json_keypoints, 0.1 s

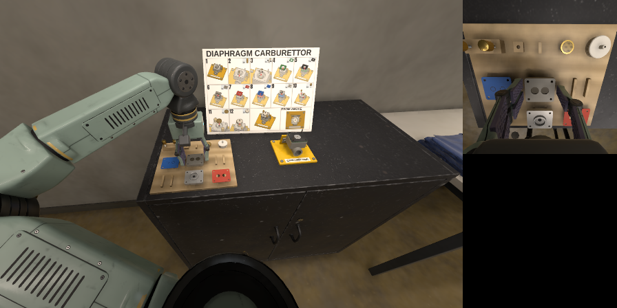R 614 111 36, 0 0 -100, 9 -100 0, 62. Camera 237 -1 422, 71 -1 -71, -2 -100 0
{"arm": {"points": [614.3, 111.4, 155.7, 610.4, 151.8, 35.6, 617.7, 70.3, 35.8]}}

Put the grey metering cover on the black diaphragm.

{"arm": {"points": [614.4, 111.4, 155.8, 610.9, 146.2, 35.7, 617.3, 75.9, 35.9]}}
